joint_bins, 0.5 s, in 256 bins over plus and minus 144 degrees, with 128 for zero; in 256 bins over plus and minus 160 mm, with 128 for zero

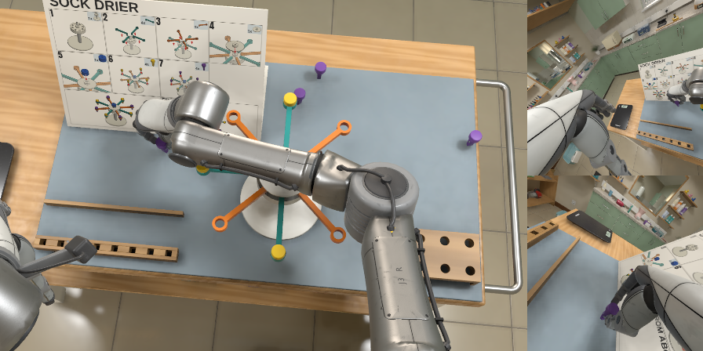R joints 45 49 -51 77 63 -46 4, 761 -319 64, 0 -1 -100, 88 48 0, 8, tips 16 33 134, 17 68 136, 7 47 78, -11 44 69. L joints 107 38 -65 96 -104 96 -100, 559 -49 483, 0 0 -100, -100 0 0, 104, tips 9 10 133, 25 -112 135, 6 -113 135, -11 -113 131. Torso joints 851. Base. Camera 258 -165 1165, 27 -23 -94, -64 -77 1

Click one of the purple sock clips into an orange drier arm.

130 135 131 140 130 120 133 0 128 129 128 128 127 128 128 128 125 128 129 124 128 128 128 128 128 128 128 255 128 128 128 128 128 128 128 128 128 128 128 128 128 128 128 128
